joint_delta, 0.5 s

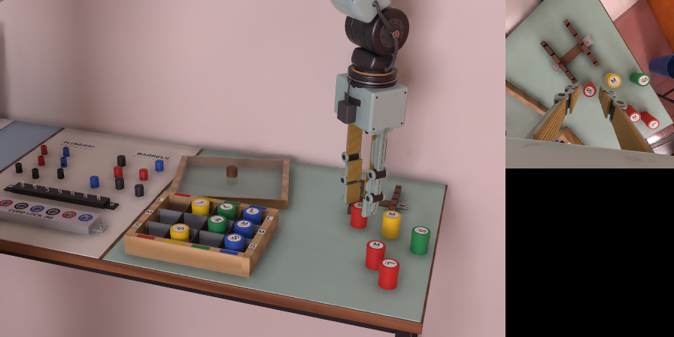R joints -37 55 89 0 37 2, 732 520 62, 0 0 -100, 57 -82 0, 50. Torso joints 166. Base. Camera 677 -787 740, -11 89 -43, 99 13 2

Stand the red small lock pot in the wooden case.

R500501501500497500481 B500500500
